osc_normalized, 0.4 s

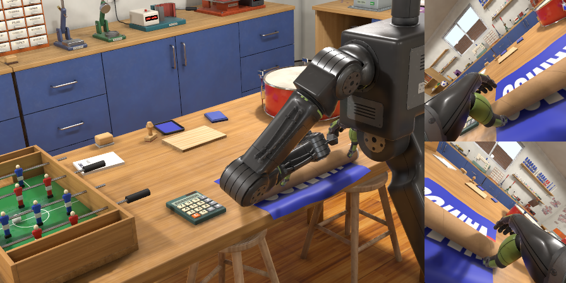R 325 -130 85, 39 0 -92, 92 0 39, 70, tips 15 4 125, 21 89 126, 4 89 125, -13 90 121, -27 91 108. L 330 153 85, 40 3 -91, -91 -1 -40, 70, tips 15 -4 124, 21 -89 125, 4 -89 125, -13 -90 121, -27 -91 109. Base. Camera -843 1207 851, 75 -54 -39, -60 -79 -6

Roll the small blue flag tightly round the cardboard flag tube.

[-0.284, -0.005, -0.106, 0.003, -0.428, -0.012, -0.46, 0.000, 0.000, 0.000, 0.000, 0.000, 0.000, 0.000, 0.000, 0.000, 0.000, 0.000, 0.000, 0.000, 0.000, 0.000, -0.292, -0.004, -0.110, -0.001, -0.428, -0.008, -0.47, 0.000, 0.000, 0.000, 0.000, 0.000, 0.000, 0.000, 0.000, 0.000, 0.000, 0.000, 0.000, 0.000, 0.000, 0.000, 0.000, 0.000, 0.000]
